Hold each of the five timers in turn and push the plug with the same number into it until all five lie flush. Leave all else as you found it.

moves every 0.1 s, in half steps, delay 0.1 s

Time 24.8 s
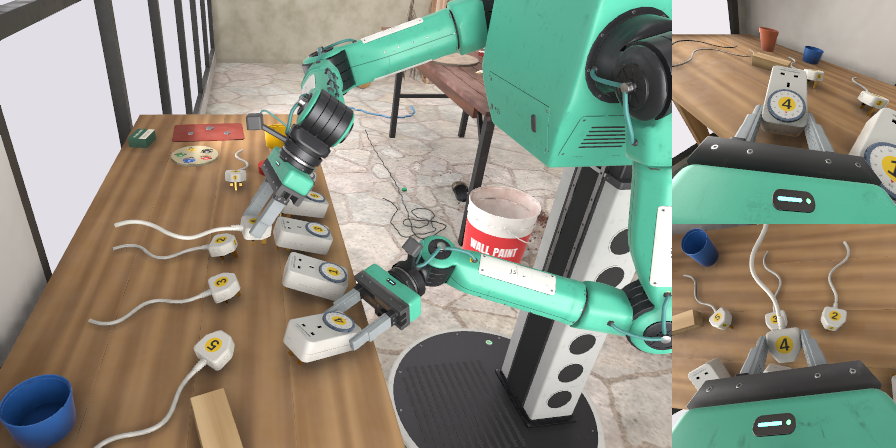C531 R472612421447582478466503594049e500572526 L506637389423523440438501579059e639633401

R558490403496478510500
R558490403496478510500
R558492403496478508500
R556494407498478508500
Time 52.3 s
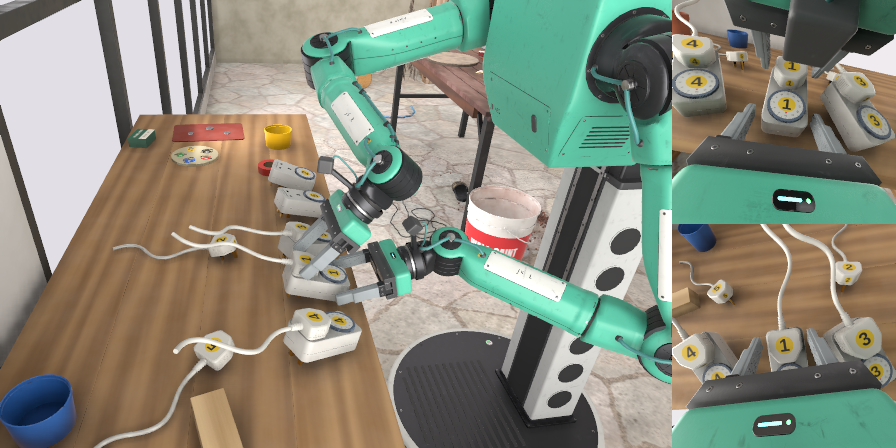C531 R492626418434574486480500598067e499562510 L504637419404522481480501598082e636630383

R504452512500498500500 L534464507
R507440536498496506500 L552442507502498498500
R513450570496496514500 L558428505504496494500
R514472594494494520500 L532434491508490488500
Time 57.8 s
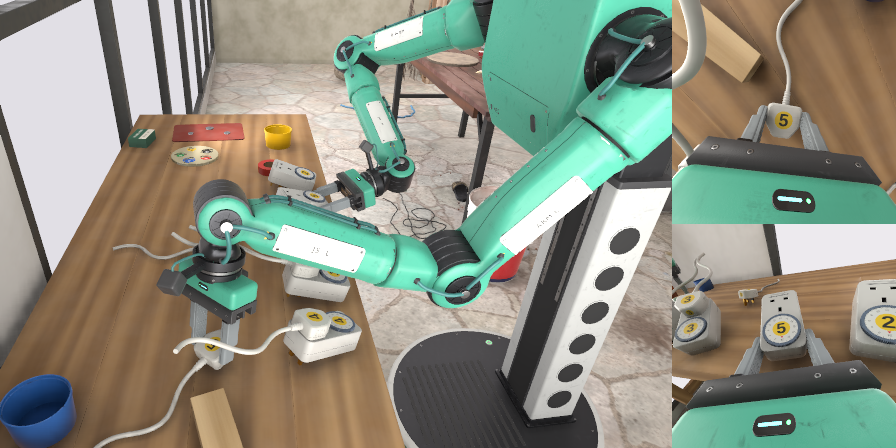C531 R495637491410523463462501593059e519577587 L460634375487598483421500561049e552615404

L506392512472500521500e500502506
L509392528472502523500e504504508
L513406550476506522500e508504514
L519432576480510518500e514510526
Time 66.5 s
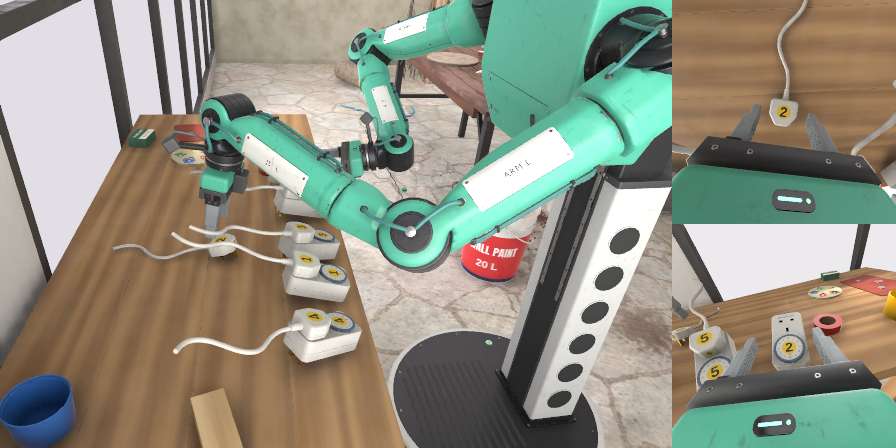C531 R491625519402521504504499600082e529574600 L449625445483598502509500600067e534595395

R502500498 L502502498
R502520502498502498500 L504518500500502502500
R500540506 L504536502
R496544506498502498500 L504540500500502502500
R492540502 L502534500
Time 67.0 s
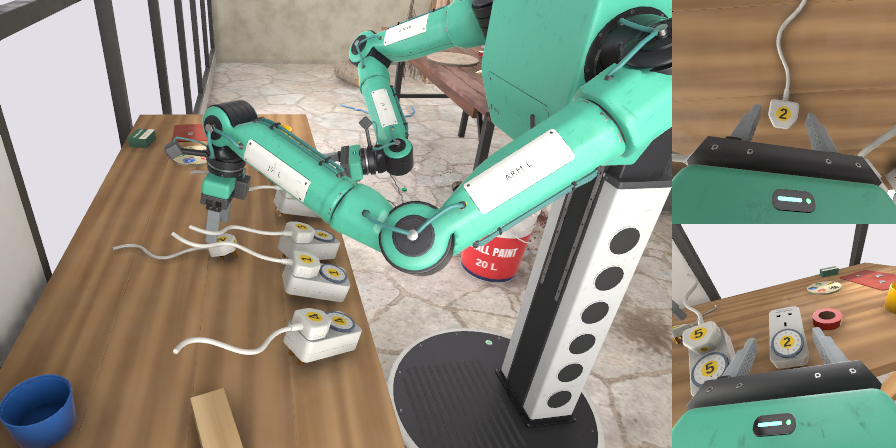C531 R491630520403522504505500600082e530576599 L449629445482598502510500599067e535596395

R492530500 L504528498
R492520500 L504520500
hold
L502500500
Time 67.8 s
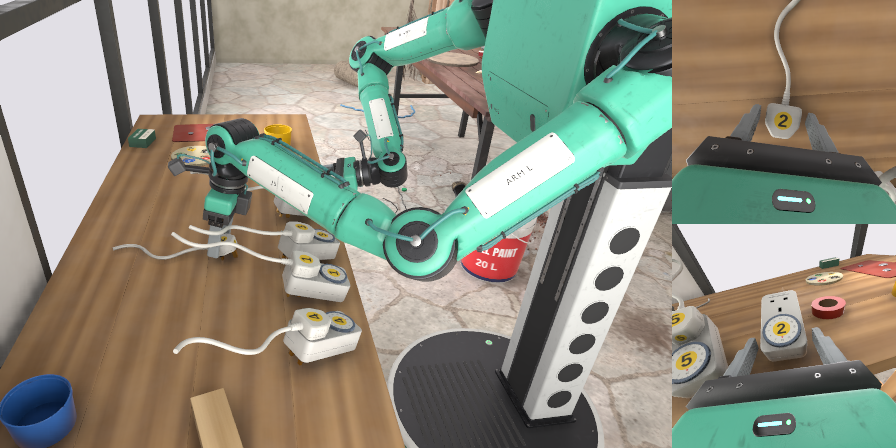C531 R488637521403523505505501600070e530579598 L449636445481598502511500599059e537598395

hold
hold
hold
L502468498502500508500
L504436498504500518500
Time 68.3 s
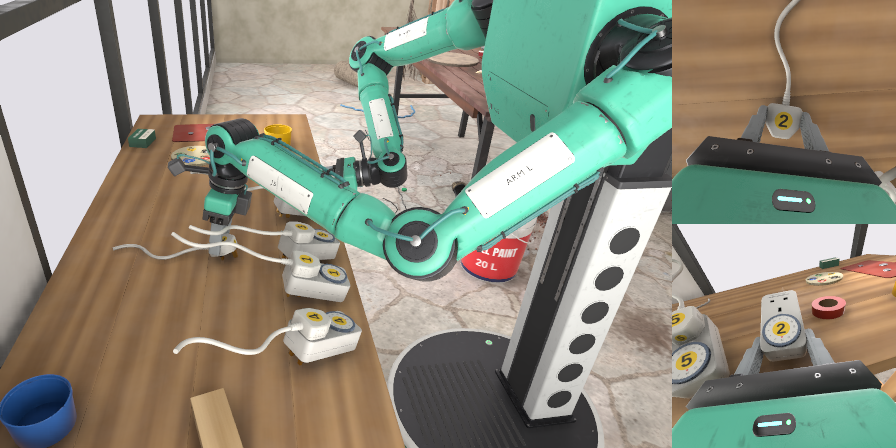C531 R488637521403523505505501600059e530579598 L449636445481598502511500599049e537598395

L504406498504500526500
L506392498503500528500
L508382506503500530500e498492480
L510388516503500532500e496494492
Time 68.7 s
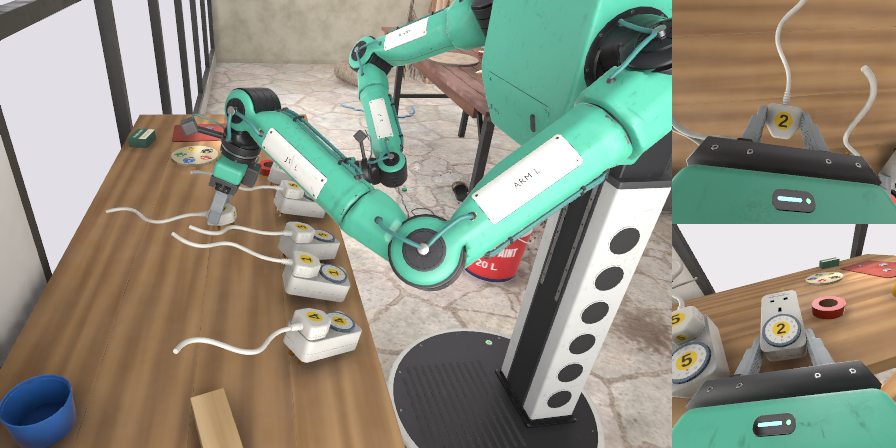C531 R488637521403523505505501600059e530579598 L450615445463593504511500599049e538598389

R502498500 L519406546503498530500
L529430573504498526500
L536464593502498518500
L536492601502498512500
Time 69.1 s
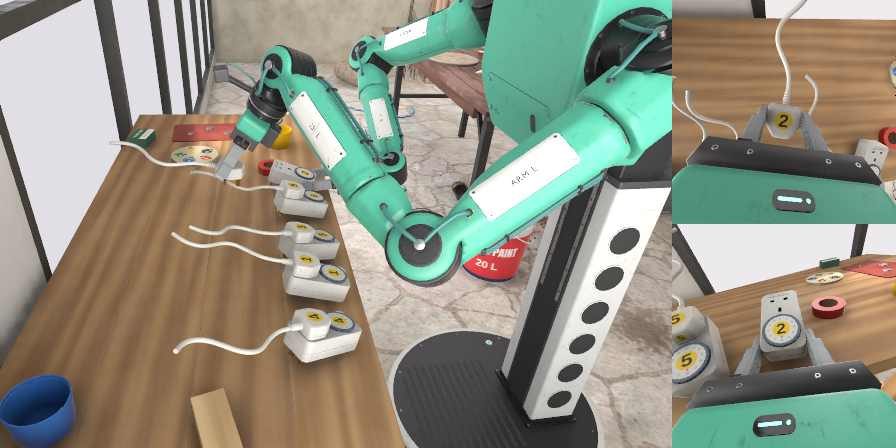C531 R488637521403523505505501600059e530579598 L454598457445583505510500600049e537597390

L538508607502498508500e501514572
L538514605502498508500e505514576
L538516605502498508500e505510574
L538516605502498506500e505506574
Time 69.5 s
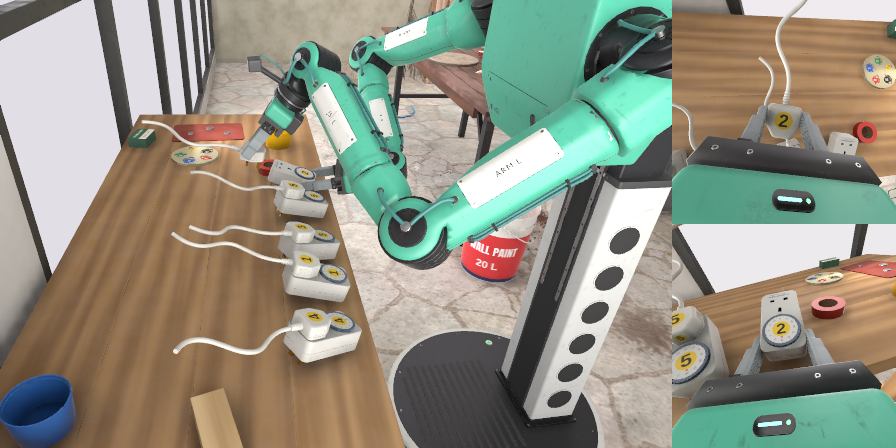C531 R488637521403523505505501600059e530579598 L461600480440580505508500600049e536599404

L538516605500498506500e507504578
L538514605500498506500
L538516603502498506500
L540520601502500506500
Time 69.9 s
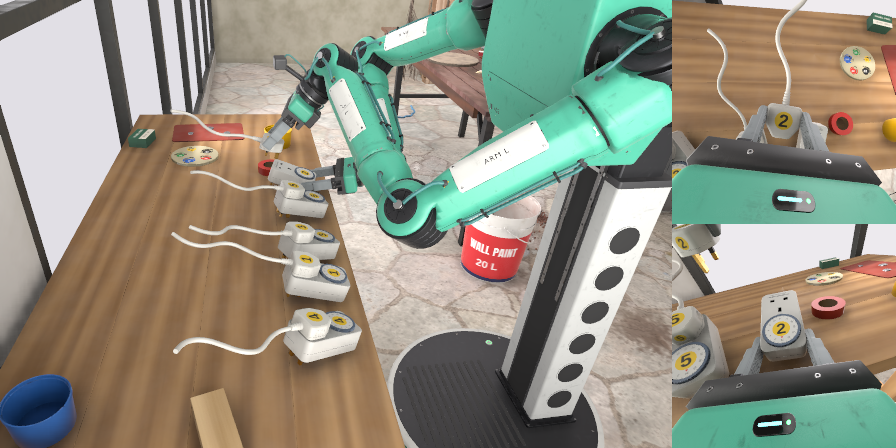C531 R488637521403523505505501600059e530579598 L468604502436577503506500600049e537600421

L538530591502500506500e499482554
L537538575500500506500e483468532
L525540542e486478512
L518538516502500500500e492492500
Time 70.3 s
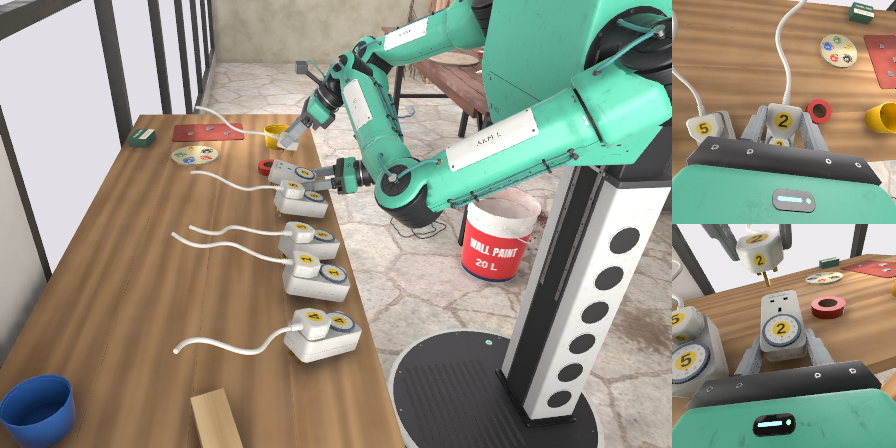C531 R488637521403523505505501600059e530579598 L475611520433574503505501600049e537597432

L510524502e496498494
hold
hold
hold
L494498494498500502500
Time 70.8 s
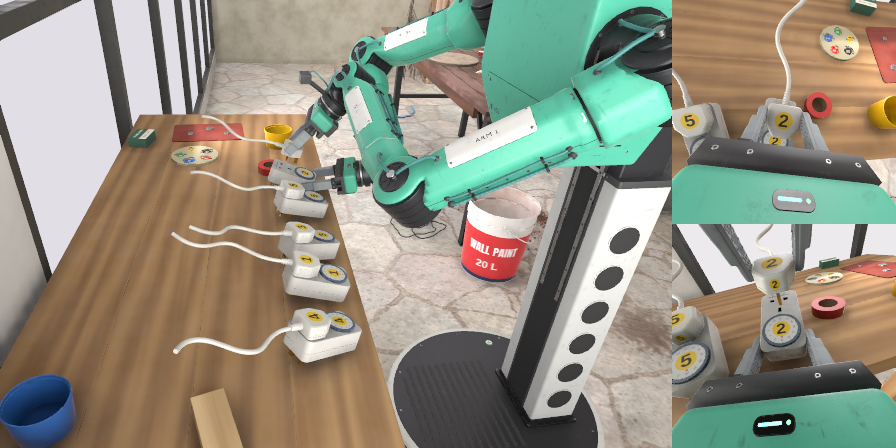C531 R488637521403523505505501600059e530579598 L477616522433575504505500600049e536596432

L486498492
L490498494498500500500
L498500496
L500510498
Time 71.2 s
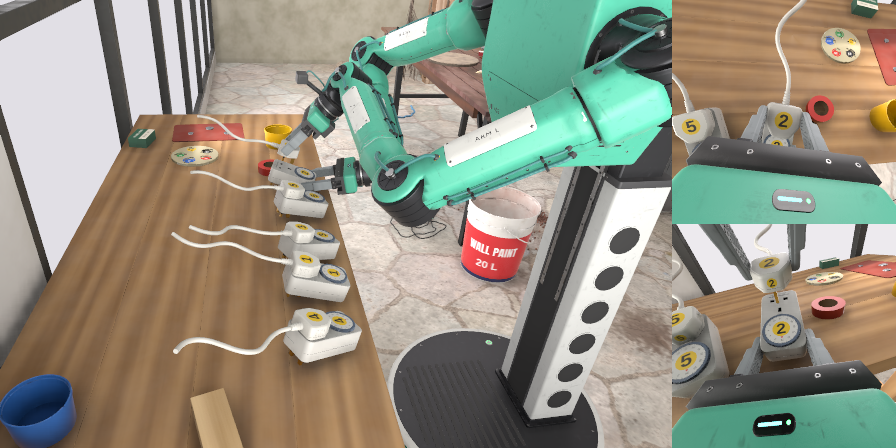C531 R488637521403523505505501600059e530579598 L475616521433574503505501600049e536595431

L496520498
L496520498
L496518498
L496518500
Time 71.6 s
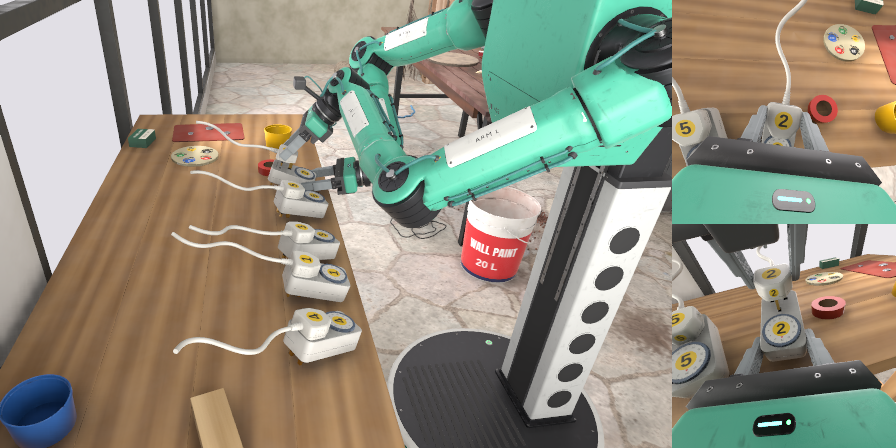C531 R488637521403523505505501600059e530579598 L474619521433574502505501600049e536596431

L496520498
L496522498
L494528498
L492532498
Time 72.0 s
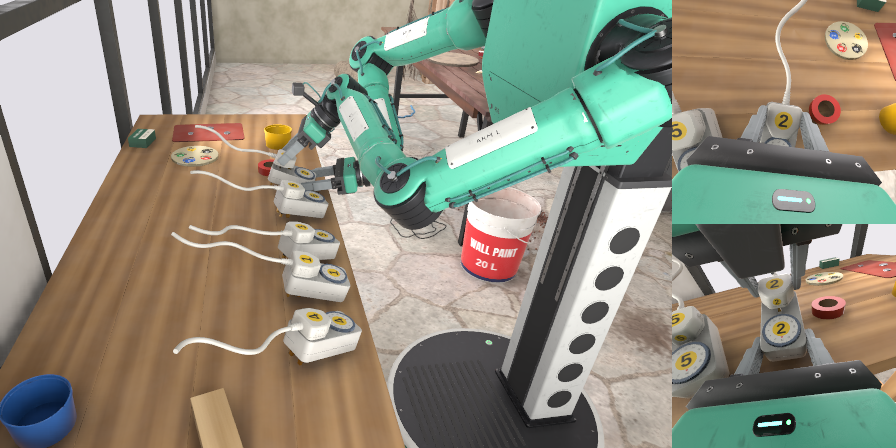C531 R488637521403523505505501600059e530579598 L473623521433574503505501600049e537596431

L492532498
L492534498500500498500
L494530498
R502498498502500500500
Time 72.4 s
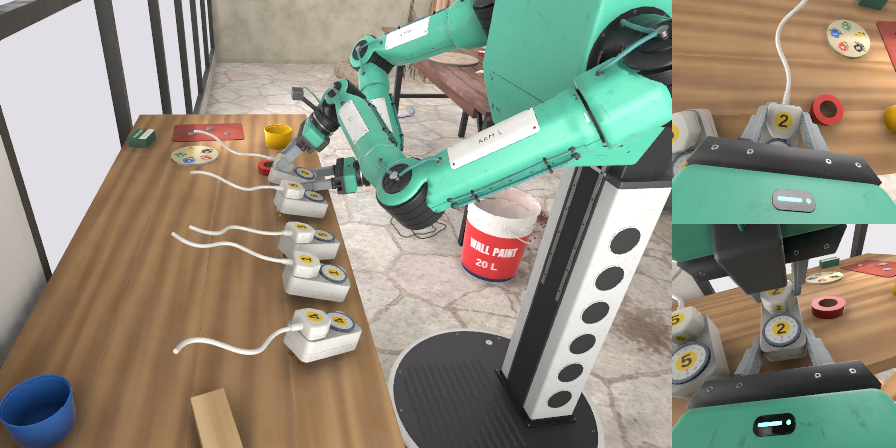C531 R488637521403523505505501600059e530579598 L472625521432573503505501600049e537597432

hold
L498518496
L502506496
L504500496
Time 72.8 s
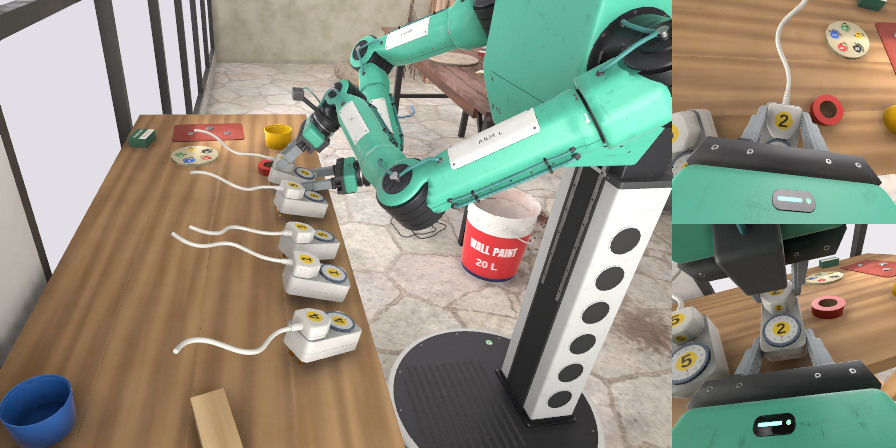C531 R488637521403523505505501600059e530579598 L472625521431573503506501600049e537597432

L504494496
hold
hold
R504498498 L506494498
hold
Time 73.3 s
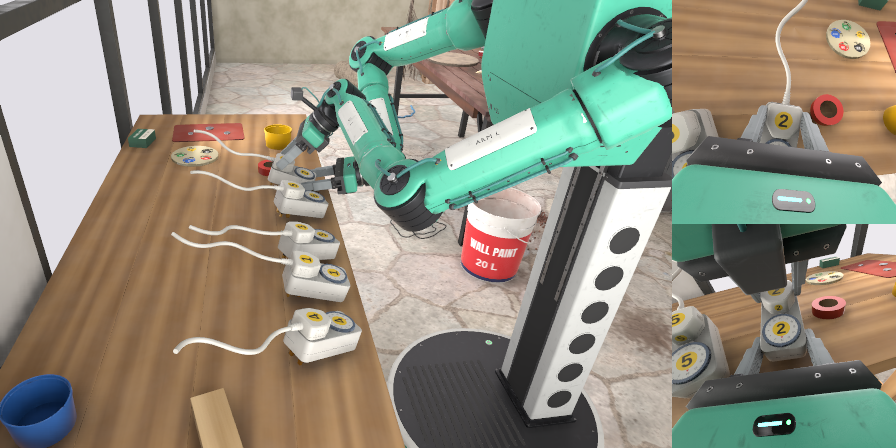C531 R488637521403523505505501600059e530579598 L472625521432574503505501600049e537597431

R502498500
hold
R502498498500500500500
hold
hold
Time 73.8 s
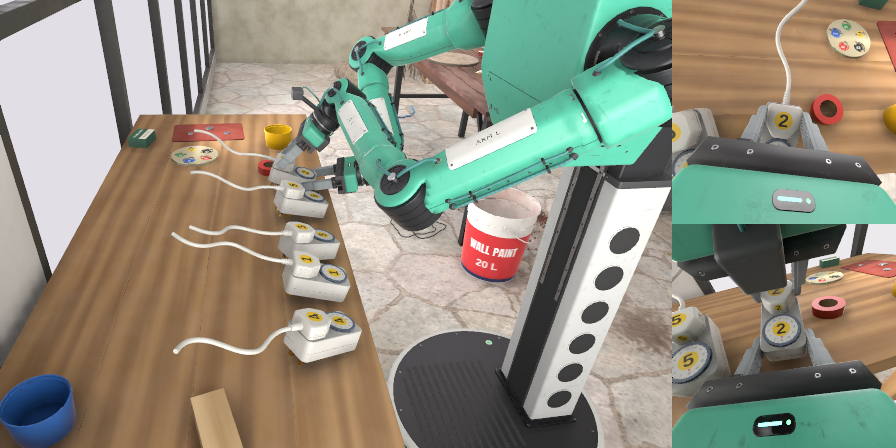C531 R489637520403524505505501600059e530579598 L472625521433574503505501600049e537597431

hold
hold
R502498498500500500523 L502496498500500498518
hold
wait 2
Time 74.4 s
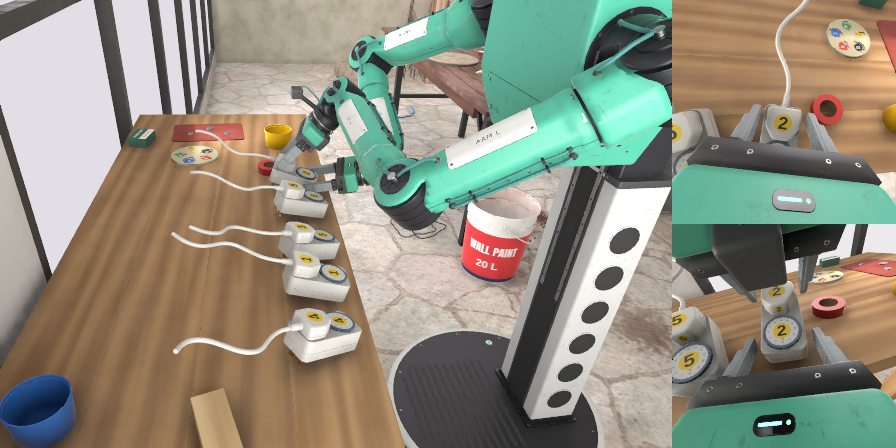C531 R489637520403524505505501600082e530579598 L472624521433574503506501600067e537597431

R512490500502500502500 L502484498
R534474499 L502458498
R558460505 L502428494
R576450519 L502410484
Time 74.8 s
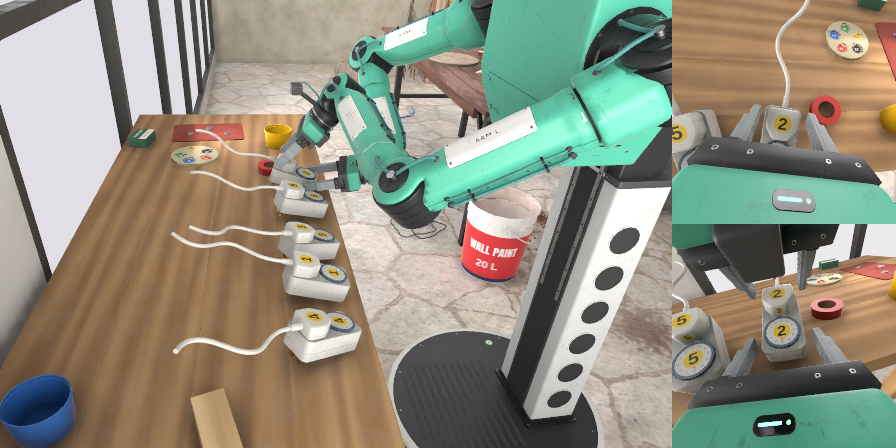C531 R491635520403523505505501600082e531579598 L472620521433574503505501600067e536595431

R579450536e551490549 L501406466
R571458549e561482557 L499414444
R557470551 L497428428
R541480543 L497444424
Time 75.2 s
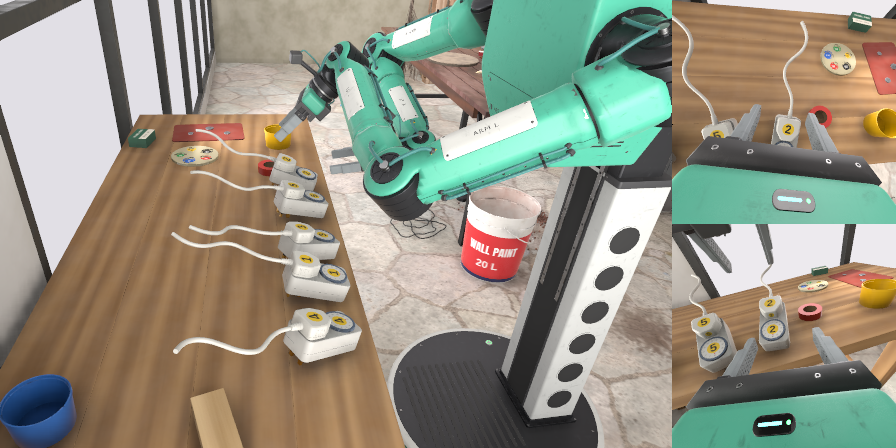C531 R505626526403523505505501600082e540576608 L472604516433574503506501600067e531590427

R523488526 L497460432
R512496510 L499472446
R504498502 L499480466
L500490486
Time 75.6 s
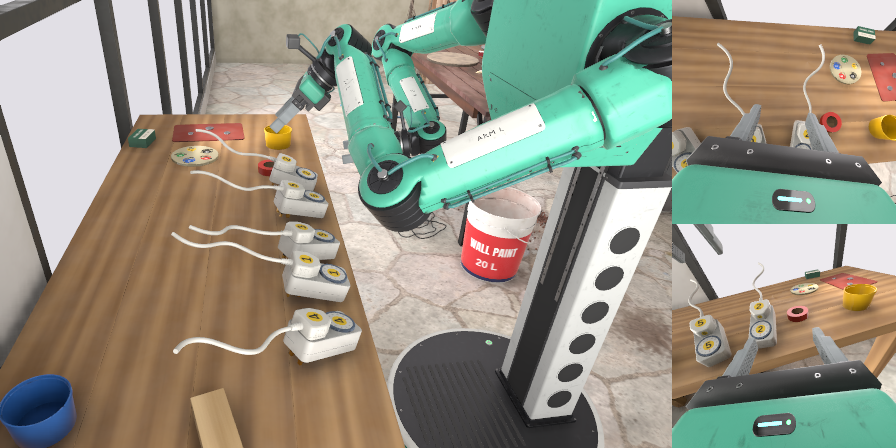C531 R512622534403523505505500600082e546572613 L471593502433574503506501600067e529589416

hold
L504498498
hold
hold
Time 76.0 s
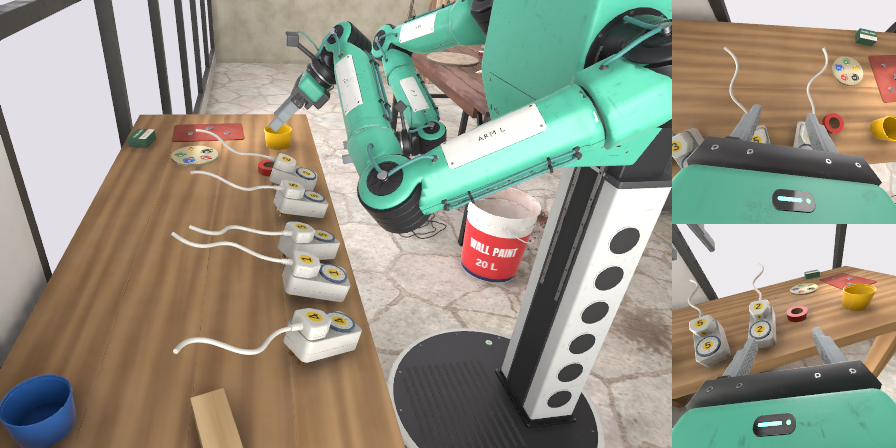C531 R512622534403523505505501600082e546572614 L471592499433574503506501600067e528588414

hold
hold
hold
hold
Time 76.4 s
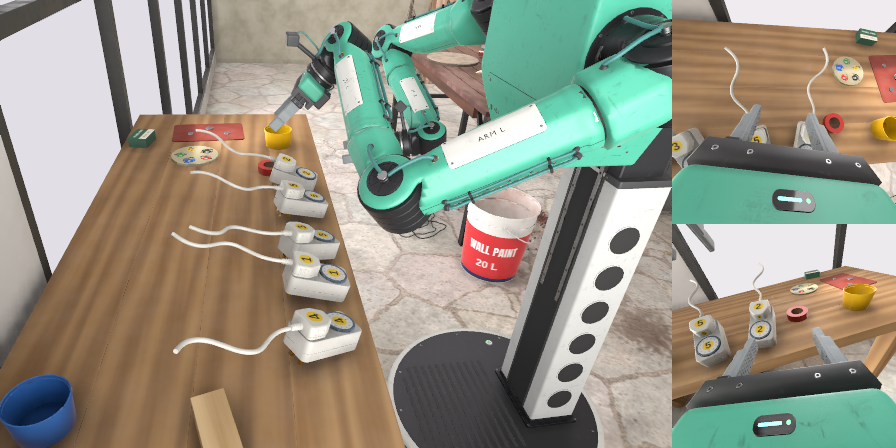C531 R512622534403523505505501600082e546572613 L471592499433574503505501600067e528588414

hold
hold
hold
hold
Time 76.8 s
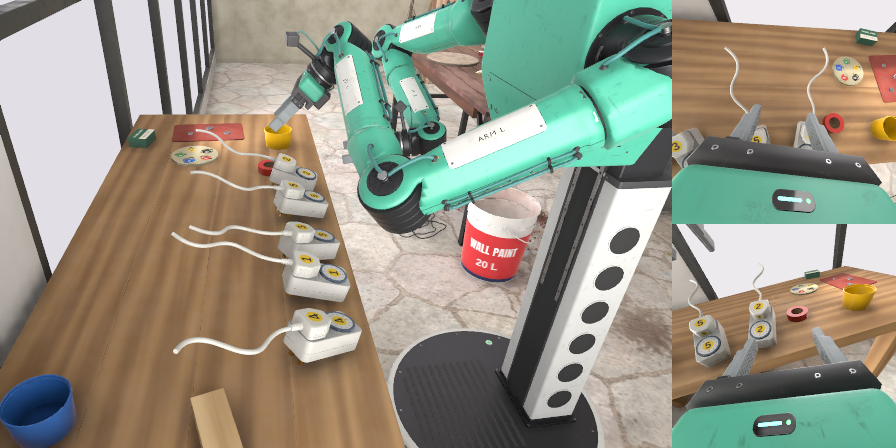C531 R512622534403523505505501600082e546572613 L471592499433574503505501600067e528588414

done
